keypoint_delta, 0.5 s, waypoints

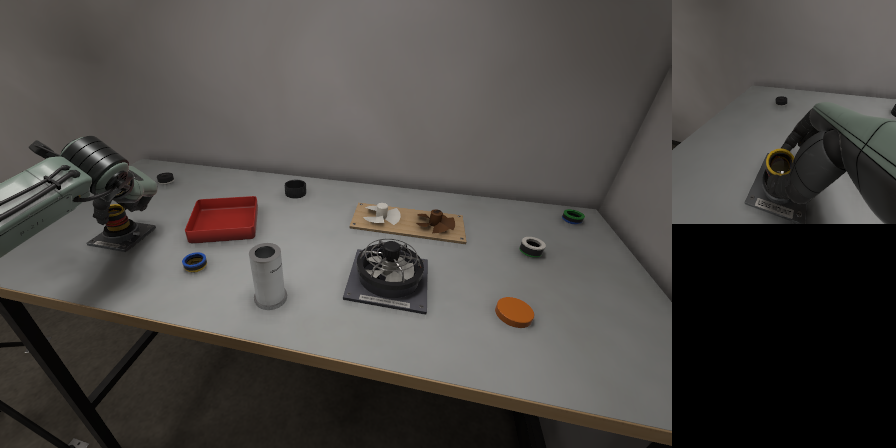R -482 383 642, -57 81 15, 24 -1 97, 24, tips 20 26 149, 20 84 150, 8 54 76, -14 51 67. Base. Camera 1312, 1 54 84, 100 -1 0

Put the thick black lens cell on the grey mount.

R493502502519511511512511481t501513498i501488498m500500500r500500500 B500500500
